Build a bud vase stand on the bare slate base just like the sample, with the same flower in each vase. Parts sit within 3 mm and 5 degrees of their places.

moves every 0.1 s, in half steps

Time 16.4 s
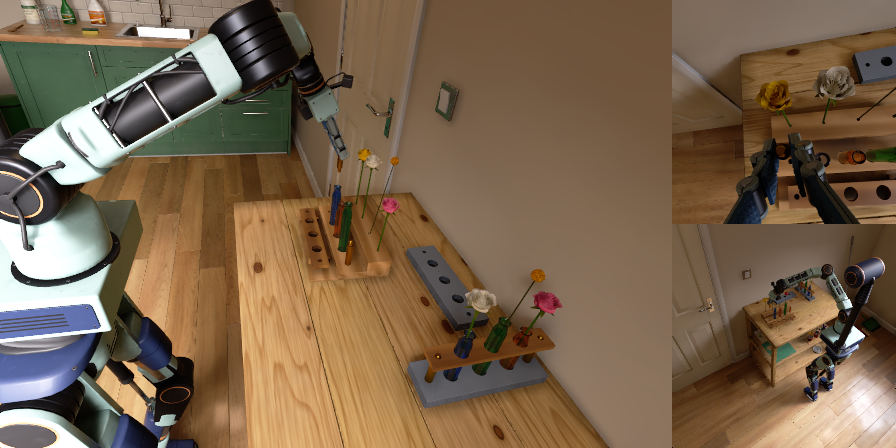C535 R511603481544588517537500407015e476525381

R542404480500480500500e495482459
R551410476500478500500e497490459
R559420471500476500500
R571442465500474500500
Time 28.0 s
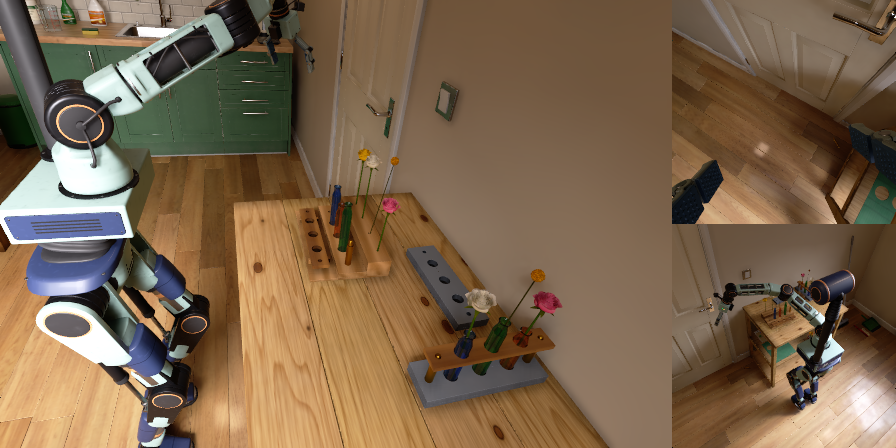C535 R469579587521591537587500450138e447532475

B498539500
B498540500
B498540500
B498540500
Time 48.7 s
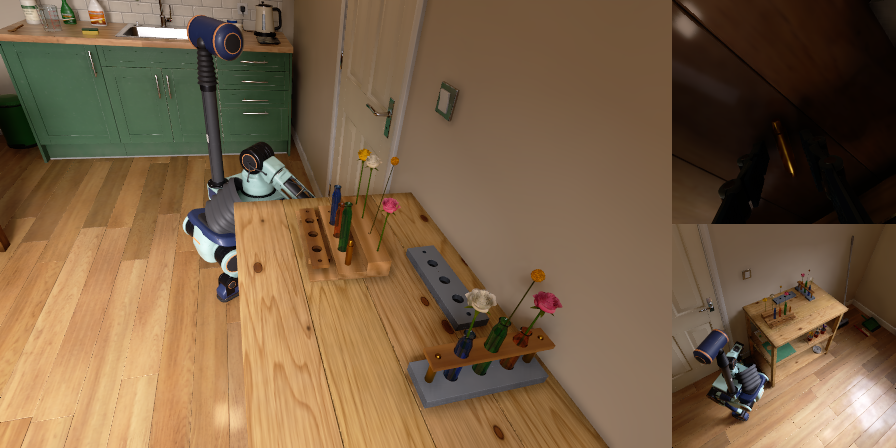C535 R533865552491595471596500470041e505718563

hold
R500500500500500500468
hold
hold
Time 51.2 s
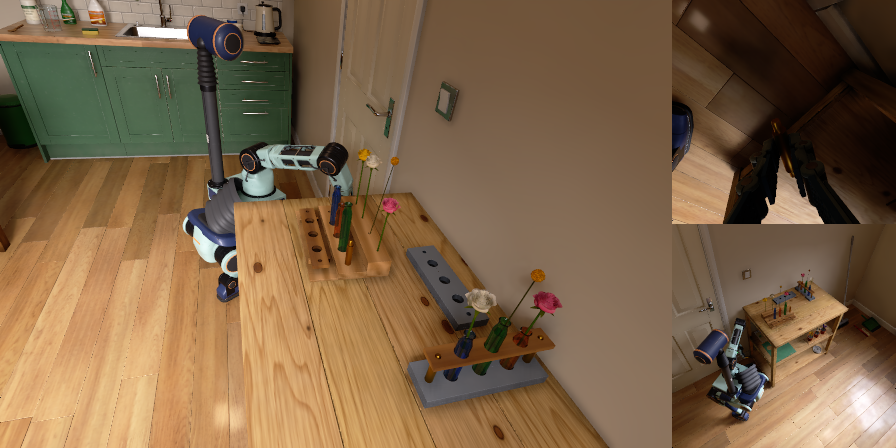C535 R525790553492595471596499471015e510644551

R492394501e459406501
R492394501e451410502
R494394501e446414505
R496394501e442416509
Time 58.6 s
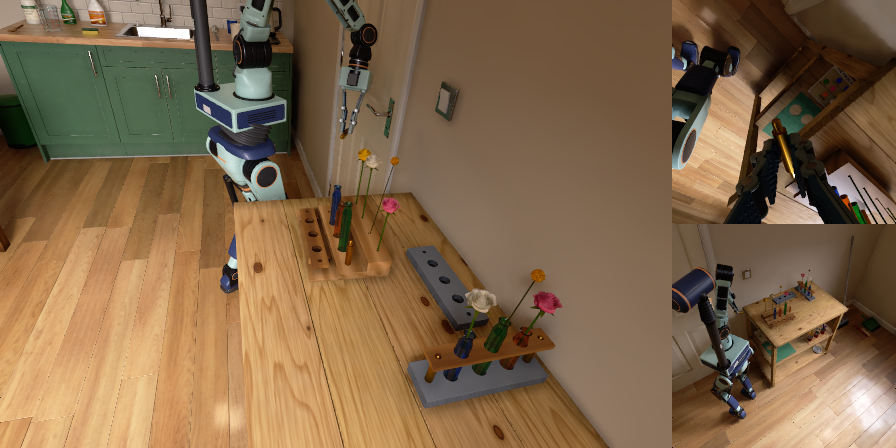C535 R518614551490595470595500470015e460489566

B473500479
B464500472
B456500466
B449500461
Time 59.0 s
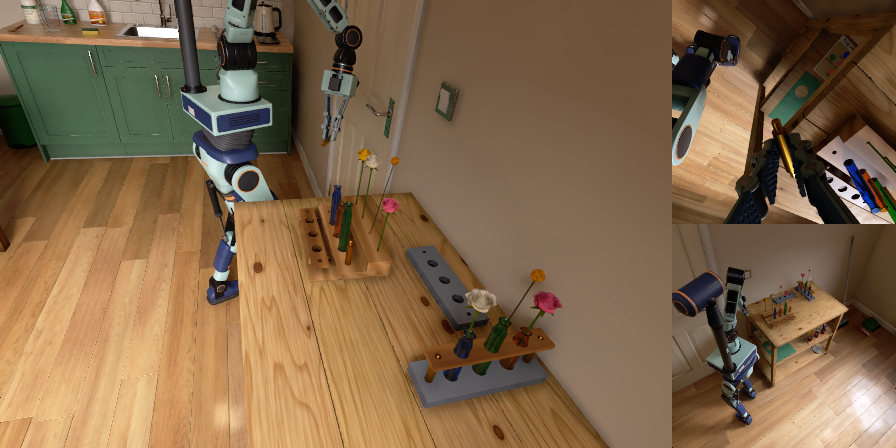C535 R505614535488595471593500462015e447489553

R498498500 B442501456
B439501452
B436502450
B432502447
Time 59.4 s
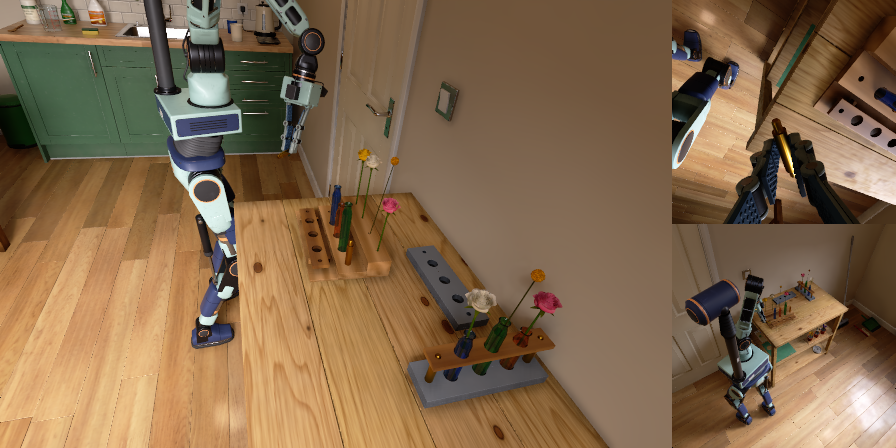C535 R472614503484595474585500448015e422489533

B433502448
B434501449
B437501451
B440501453
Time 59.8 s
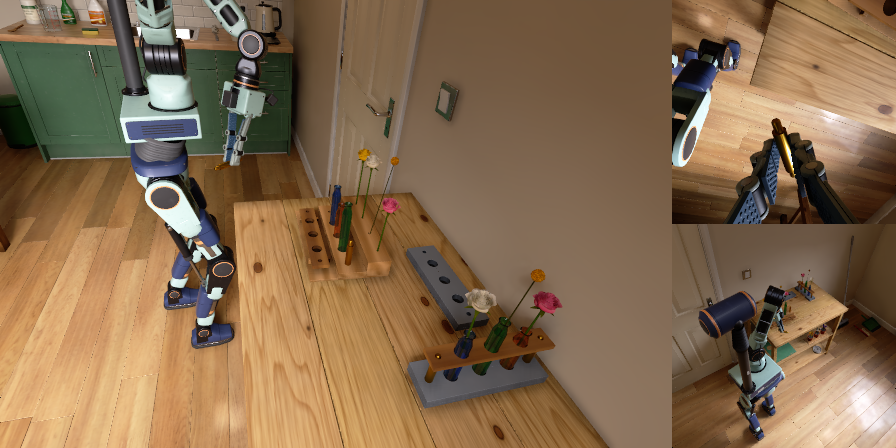C535 R436614478480595477576500435015e391489516

B444501456
B450501462
B457501467
B464500472
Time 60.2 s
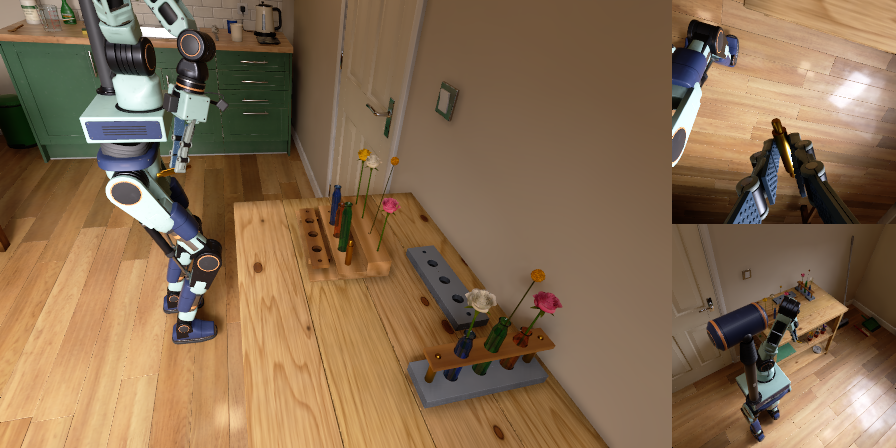C535 R407614464478595479568500427015e365489506

B473500479
B483500486
B493500494
B499499499
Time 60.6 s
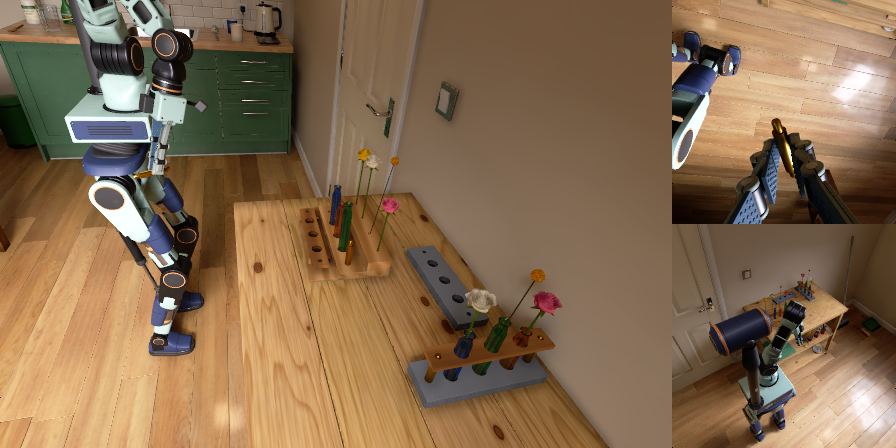C535 R398614460477595480565500424015e356489504

B501497501
B500495500
B500493500
B500492500
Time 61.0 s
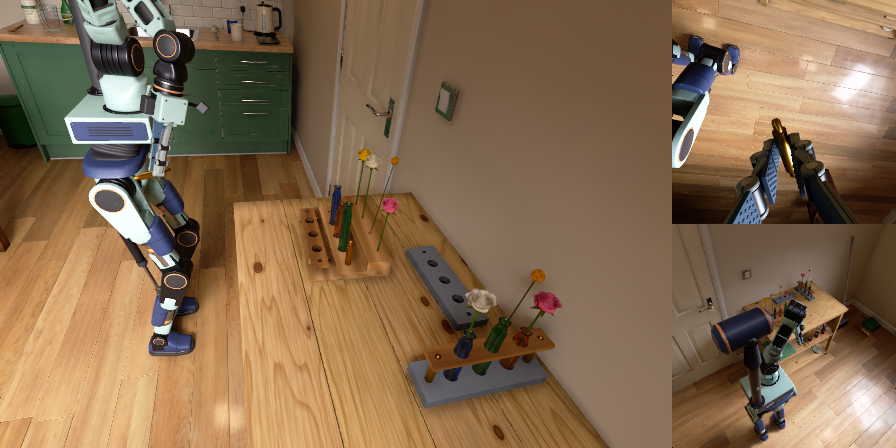C535 R399614458477595480566500425015e357489502

B501490500
B501488500
B501486500
B501484500
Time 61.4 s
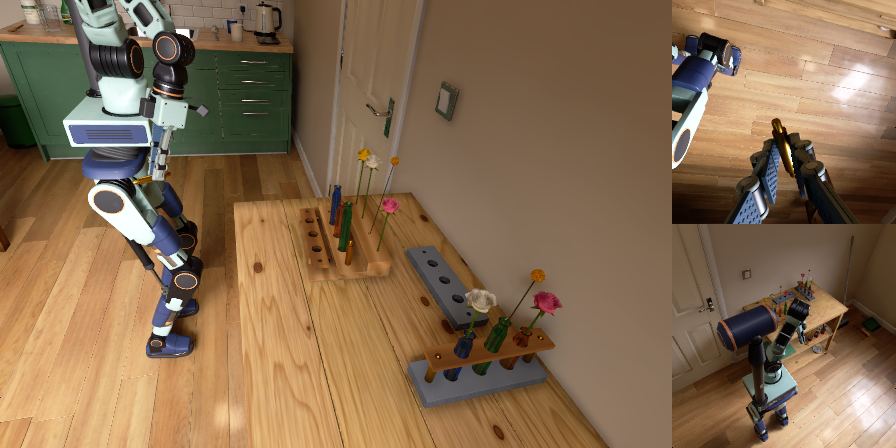C535 R401614453477595480566500425015e358489497

B501482500
B501480500
B501479500
B502478499
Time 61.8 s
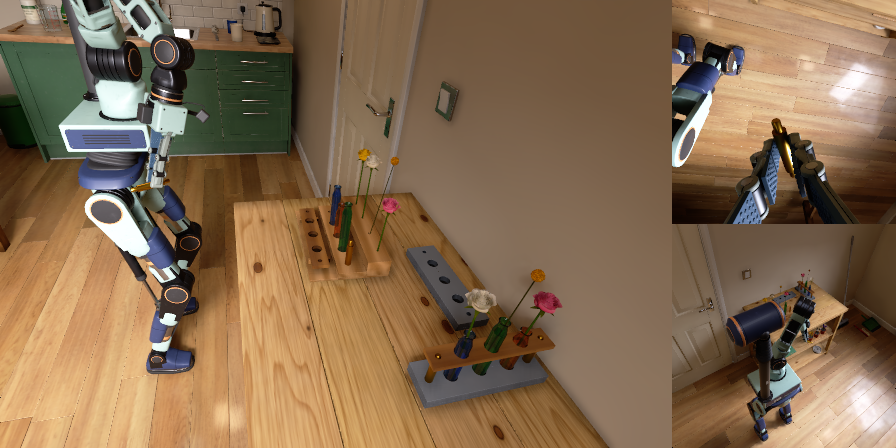C535 R404614444477595480566500425015e360489488

B502476499
B502474500
B502472501
B503471500
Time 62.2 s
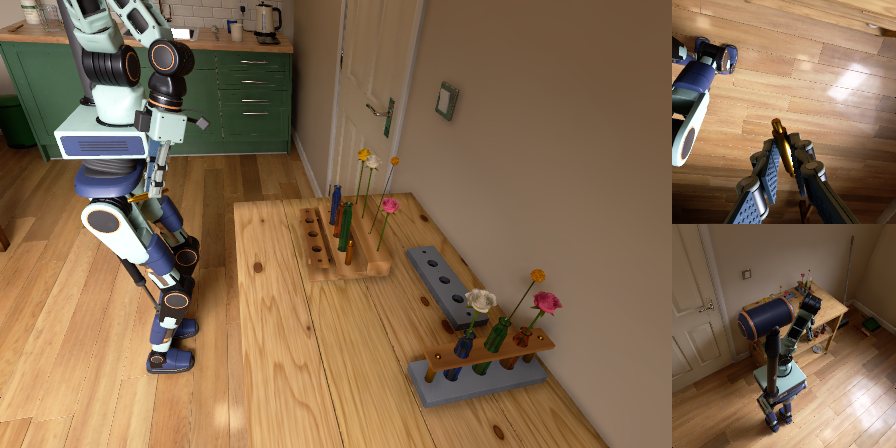C535 R407614433477595480566500425015e364489478

B503469500
B502468500
B502467500
B503466500
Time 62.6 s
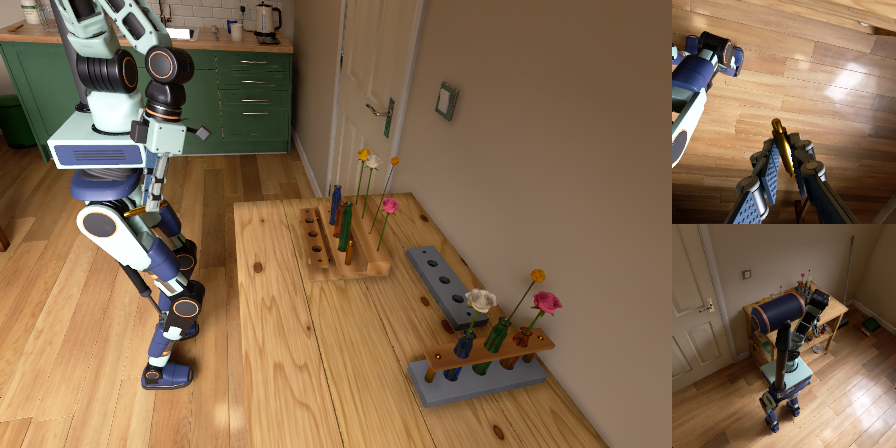C535 R411614419477595480566500424015e368489464

B503466500
B503464500
B503463500
B503463500
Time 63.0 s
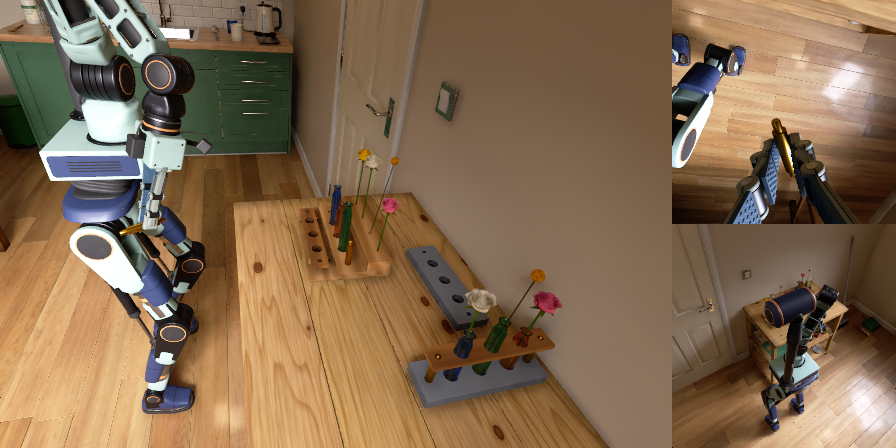C535 R416614404477595480566500425015e373489449

B503462500
B503461500
B503460500
B503460500
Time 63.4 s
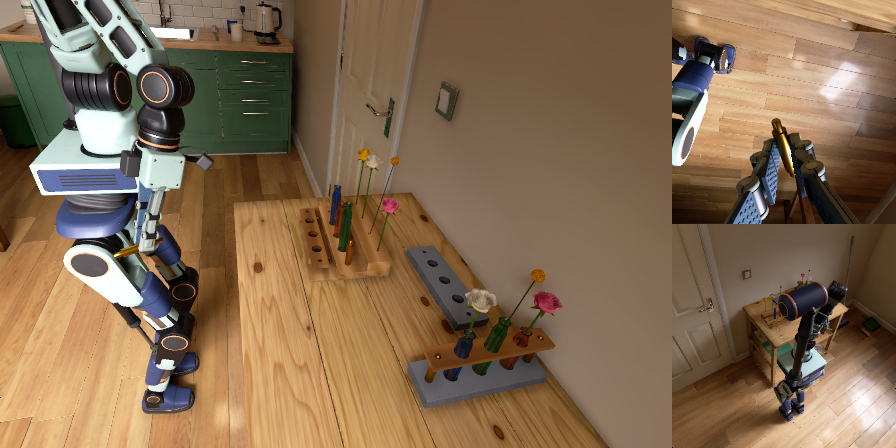C535 R420614390477595480566500424015e377489433

B503460500
B503460500
B503461500
B503459500
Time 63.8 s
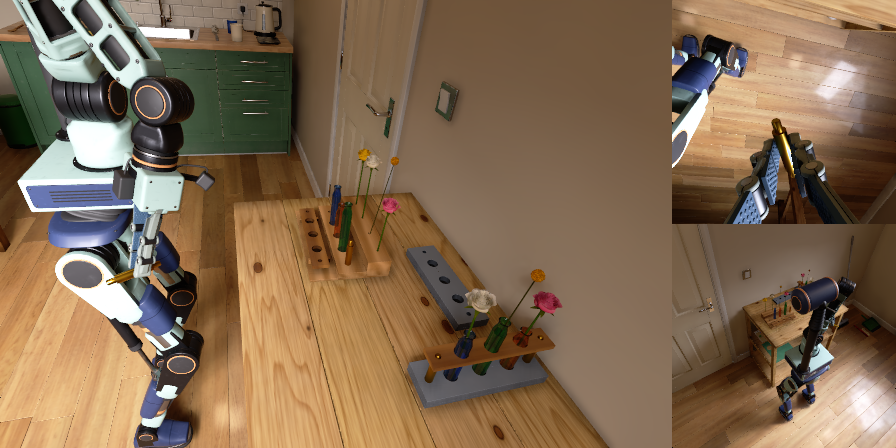C535 R426614370477595480566500424015e383489416

B503460500
B503461500
B503461499
B503461499
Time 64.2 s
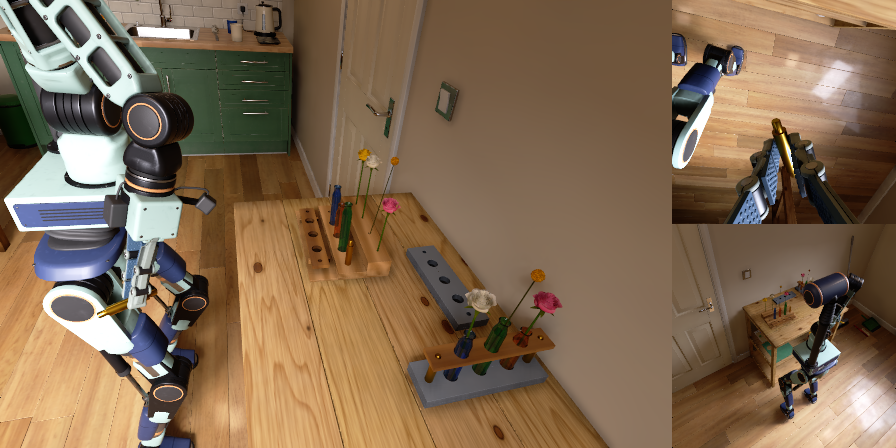C535 R430614356477595480565500424015e388489399

B503461500
B503462501
B503463500
B503463500
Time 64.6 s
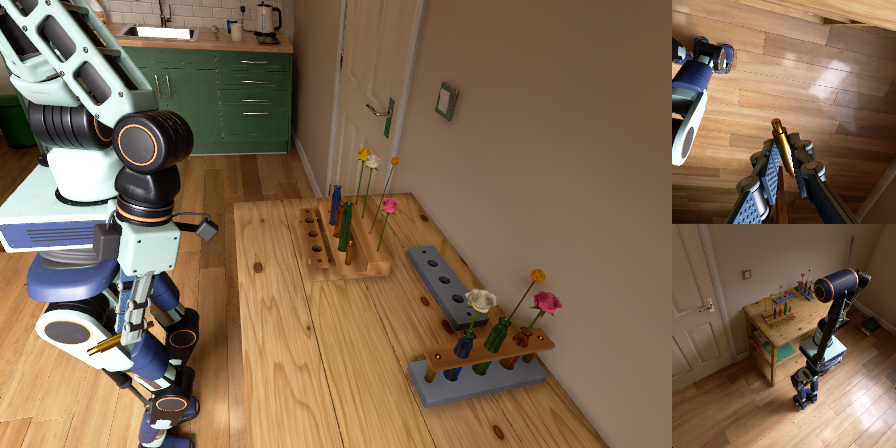C535 R436614338477595480565500424015e392489382

B503463500
B503465500
B503466500
B503468500
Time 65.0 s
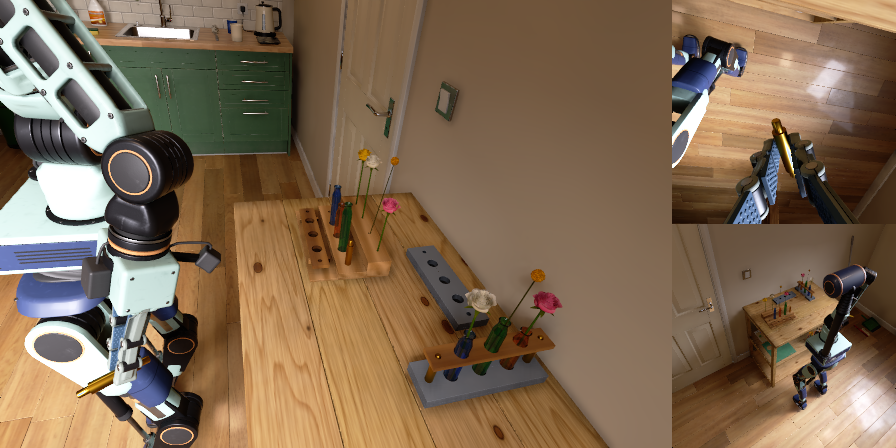C535 R440614323477595480565500424015e397489368

B503468500
B502470500
B502471500
B502473500
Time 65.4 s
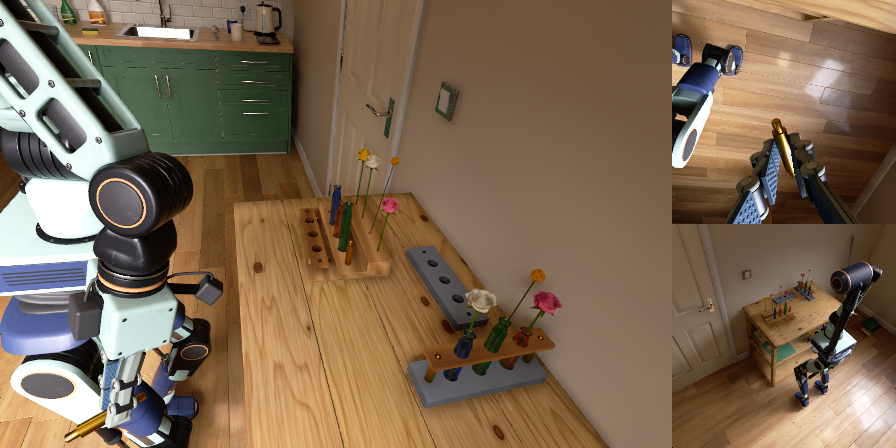C535 R444614310477595480565500424015e401489354

B502474500
B502475500
B502477500
B502479500
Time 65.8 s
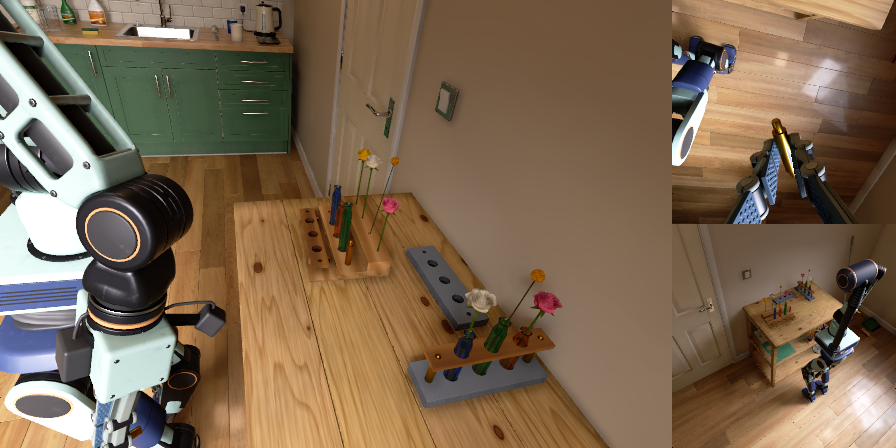C535 R447614301477595480565500424015e404489344

B501481500
B501483500
B501484500
B501486500
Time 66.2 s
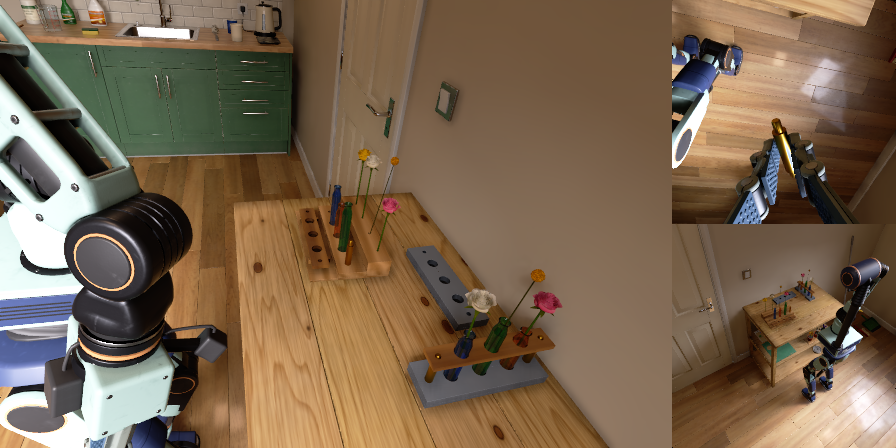C535 R449614293477595480565500424015e406489336

B501488500
B501489500
B501492500
B501494500
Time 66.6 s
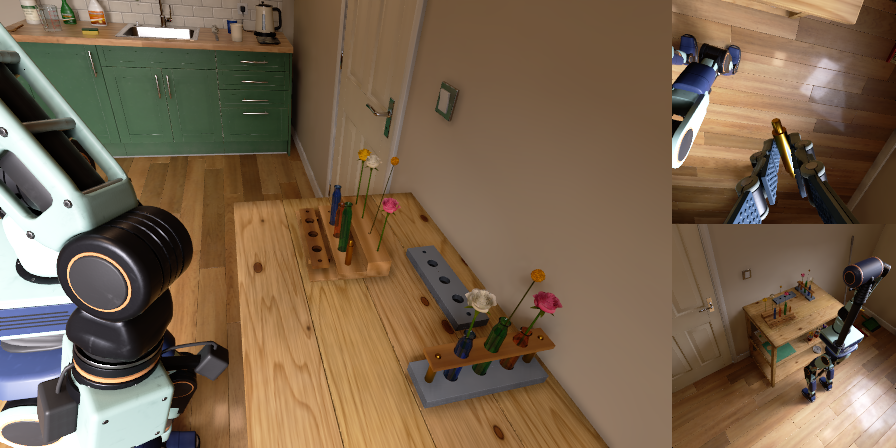C535 R451614289477595480565500424015e408489332

B500496500
B500497500
hold
hold
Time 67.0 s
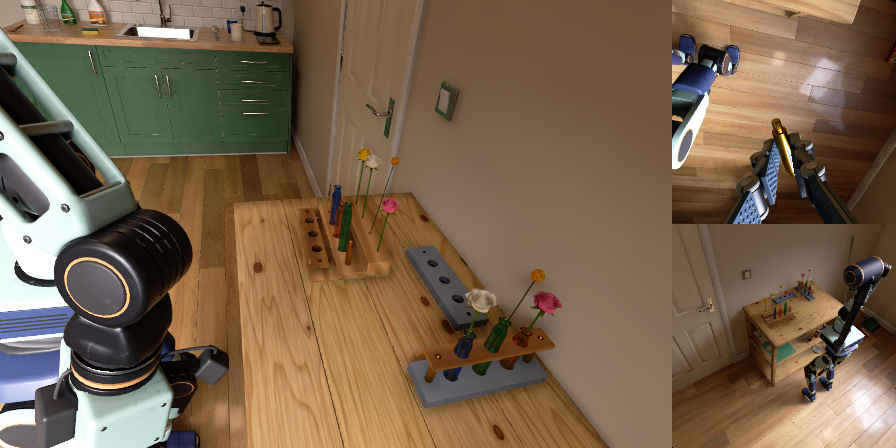C535 R451614287477595480565500424015e408489331

hold
hold
hold
R500486500
R500474500
